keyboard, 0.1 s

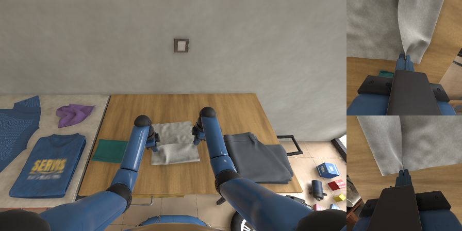R 133 799 435, -14 98 -13, -7 12 99, 2. L -100 804 394, 18 98 -11, 10 -13 -99, 5. Base. Head 0 52. Camera 1656, 0 79 62, 100 0 0

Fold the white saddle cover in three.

R> a1 f5 w6 k1 x1 L> f4 w5 k1 x4
